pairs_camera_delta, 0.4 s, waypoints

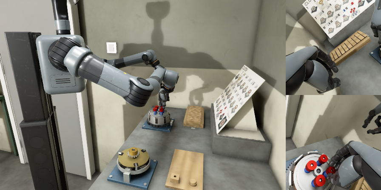R 122 66 1140, 1 96 28, -13 -28 95, 14, tips 15 33 123, 25 64 125, 6 63 124, -13 40 64. L 143 -80 1319, 1 95 31, -95 -8 29, 13, tips 17 -32 124, 25 -62 124, 6 -61 124, -13 -40 66. Base. Camera 524, -1 -95 -30

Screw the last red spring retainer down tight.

R: position x=-2 y=+0 z=+4 rotation rx=+1.1 ry=+49.2 rz=+15.0 grip=-14 thumb thumb_x=+3 thumb_y=+13 thumb_z=-4 index index_x=-1 index_y=-9 index_z=-2 middle middle_x=+0 middle_y=-7 middle_z=-2 ring ring_x=+0 ring_y=+0 ring_z=-5 | L: position x=+0 y=+0 z=+2 rotation rx=-0.1 ry=+0.0 rz=+0.0 grip=+1 thumb thumb_x=+0 thumb_y=+0 thumb_z=+0 index index_x=+0 index_y=+0 index_z=+0 middle middle_x=+0 middle_y=+0 middle_z=+0 ring ring_x=+0 ring_y=+0 ring_z=+0 | base forward=+0 left=+0 turn_left=+0.0
